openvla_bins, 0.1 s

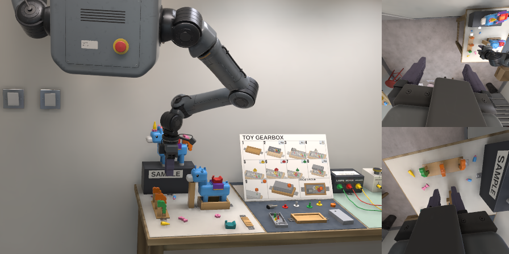R -88 179 1985, -6 97 25, -20 -25 95, 29. L -370 -260 1915, -6 97 25, 100 6 -1, 94. Base. Camera 838, 6 -97 -25

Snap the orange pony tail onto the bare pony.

118 139 128 128 128 128 80 128 128 128 128 128 128 255 128 128 128
